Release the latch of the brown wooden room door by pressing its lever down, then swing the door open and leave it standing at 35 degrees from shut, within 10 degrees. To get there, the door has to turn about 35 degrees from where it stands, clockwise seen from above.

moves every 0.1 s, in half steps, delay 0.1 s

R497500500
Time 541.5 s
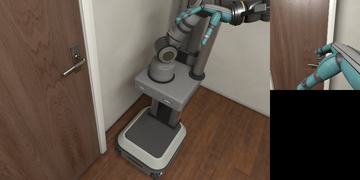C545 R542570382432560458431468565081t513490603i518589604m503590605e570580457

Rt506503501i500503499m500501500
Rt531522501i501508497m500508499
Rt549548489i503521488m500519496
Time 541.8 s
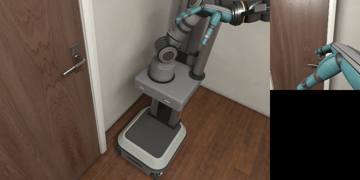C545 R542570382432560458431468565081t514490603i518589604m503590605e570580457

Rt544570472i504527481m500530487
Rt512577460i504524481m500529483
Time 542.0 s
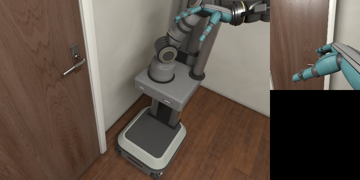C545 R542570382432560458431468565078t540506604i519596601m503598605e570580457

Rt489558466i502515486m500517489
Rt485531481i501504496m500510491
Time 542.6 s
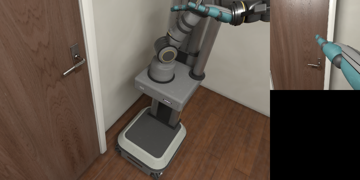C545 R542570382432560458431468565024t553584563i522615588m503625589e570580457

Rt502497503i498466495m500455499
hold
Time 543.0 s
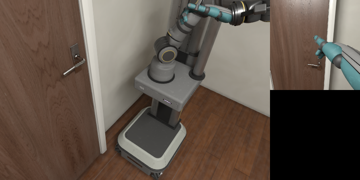C545 R542570382432560458431468565000t554581567i519570590m504574595e570580457

Ri500499499
R482508505504498499500e496498513
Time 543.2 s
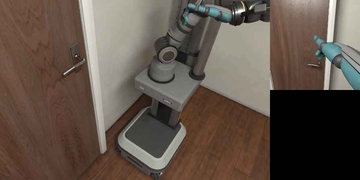C545 R542570382432560458431468565000t554581567i520568589m504571594e570580457

R458522512510496498500e496498533
R431540523516494498500e495498554
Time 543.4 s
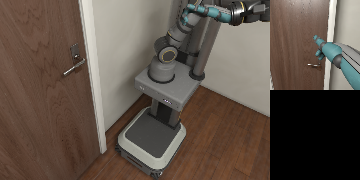C545 R541571383433561458431468564000t554581567i519568588m504571593e570580457

R410556530520492497500e497500567
R397564534523490497500e497504569
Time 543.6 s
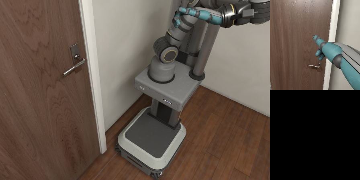C545 R535575385434563460429465561000t554581567i519568588m504571593e570580461

R392568537524488495500
R389570537524488495500
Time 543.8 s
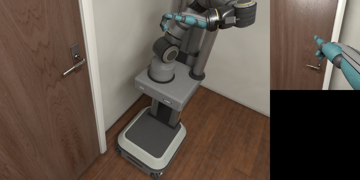C545 R526580388435566462427461556000t554581567i519568588m504571593e570580467

R389570537524490495500
R390570536525490497500
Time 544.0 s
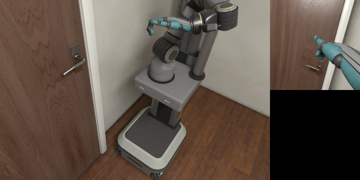C545 R515588392438570465424458550000t554581567i519568588m504571593e569581474

R392570535525490497500
R392570535525488497500
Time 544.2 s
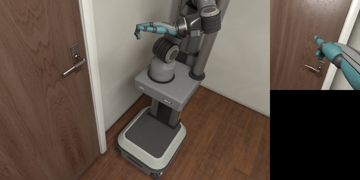C545 R506594395440574469422455544000t554581567i519568588m504571593e569582477

R390570536525488497500
R390570536525488497500
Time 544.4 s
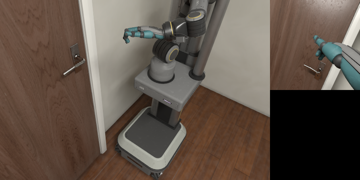C545 R499599397441576471421454539000t554581567i519568588m504571593e569582477

R390570536525490497500
R390570536525490497500
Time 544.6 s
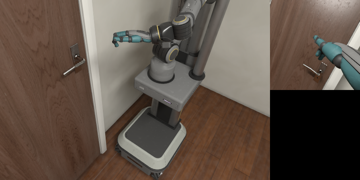C545 R490605400443578475419452533000t554581567i519568588m504571593e569582478

R390568536525488497500
R392568537525488497500
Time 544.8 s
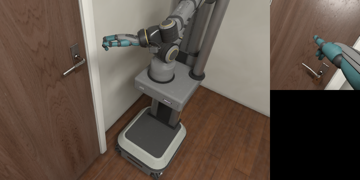C545 R481611403445581480417450527000t554581567i519568588m504571593e567581477

R392568537525488497500
R390568539525488497500
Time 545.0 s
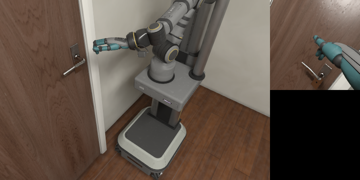C545 R472617407446583484416450520000t554581567i519568588m504571593e566580475

R390568539525488497500
R396564539525488497500
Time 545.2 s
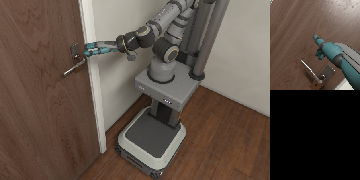C545 R463623410448585488415449513000t554581567i519568588m504571593e562578471

R403560537524490498500
R416550533520490500500
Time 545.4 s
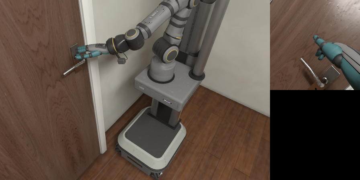C545 R452630414450586494414450505000t554581567i519568588m504571593e555576465

R433538527516492498500
R455524518511494500500
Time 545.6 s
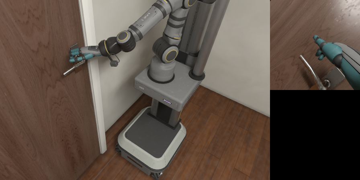C545 R447633416450587497413450501000t554581567i519568588m504571593e552575464

hold
hold
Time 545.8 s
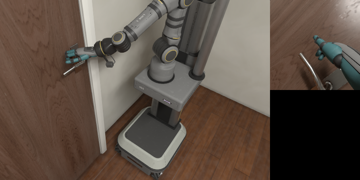C545 R444635418451587499413451498000t554581567i519568588m504571593e549574462

R497500500
hold
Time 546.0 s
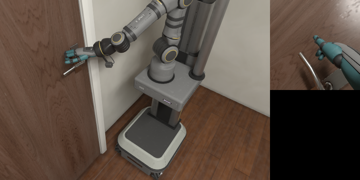C545 R443635418450587499413450498000t554581567i519568588m504571593e548574462

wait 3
R497500497
hold
hold
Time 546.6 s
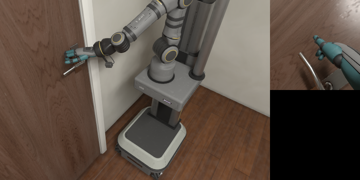C545 R443635418450587499413450498000t554581567i519568588m504571593e548574462

hold
R496500501
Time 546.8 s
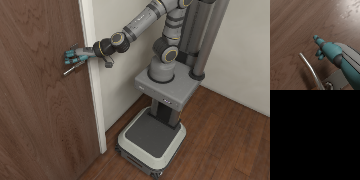C545 R443635418450587499413450498000t554581567i519568588m504571593e548574462

R489510506
R482522510
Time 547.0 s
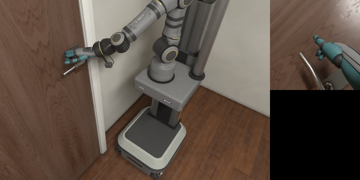C545 R443635418450587499413450498000t554581567i519568588m504571593e548574462

R476538513
R478550512
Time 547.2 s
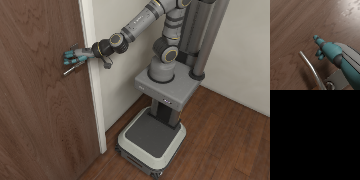C545 R441637419450587499413450498000t554581567i519568588m504571593e546574461

R485558507
R496560501
